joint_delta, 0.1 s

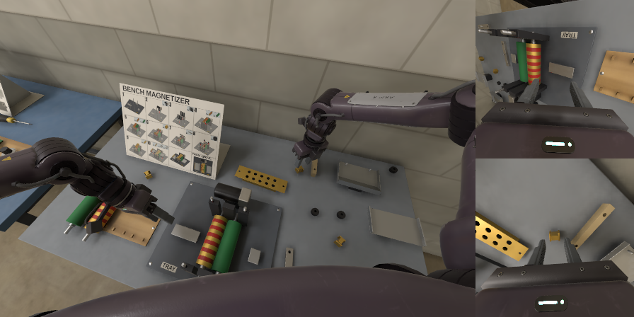R joints 95 43 -127 80 -57 9 113, 529 -313 884, 0 0 -100, 26 -97 0, 37. L joints 96 69 -118 119 -56 20 -65, 340 186 959, -21 -47 -86, 36 78 -52, 63. Torso joints 809. Base. Camera 129 -9 1510, 58 -7 -81, -12 -99 0

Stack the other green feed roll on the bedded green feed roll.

L525522499460439491439500 B500500500
